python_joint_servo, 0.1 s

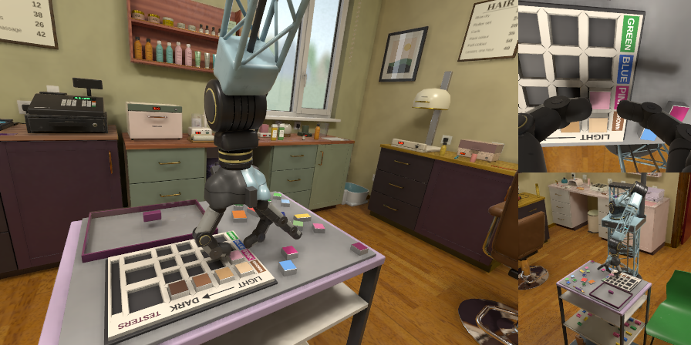R joints -52 53 -37 106 43 38 88, 646 239 41, -1 -8 -100, -14 -99 8, 27, tips 0 -27 158, 30 123 158, 0 24 160, -30 124 157. Torso joints 548. Base. Camera 301 490 329, 73 -62 -28, -62 -78 8
arm.servo_j([-0.900, 0.929, -0.645, 1.848, 0.749, 0.671, 1.534])
arm.gripper.move(0.027)
arm.move_thumb(0.000, -0.027, 0.158)
arm.move_index(0.030, 0.123, 0.158)
arm.move_middle(0.000, 0.024, 0.160)
arm.move_ring(-0.030, 0.124, 0.157)
torso.move(0.548)
base.move(0.000, 0.000, 0.000)

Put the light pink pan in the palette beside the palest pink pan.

arm.servo_j([-0.846, 0.881, -0.628, 1.893, 0.721, 0.644, 1.415])
arm.gripper.move(0.028)
arm.move_ring(-0.030, 0.124, 0.158)
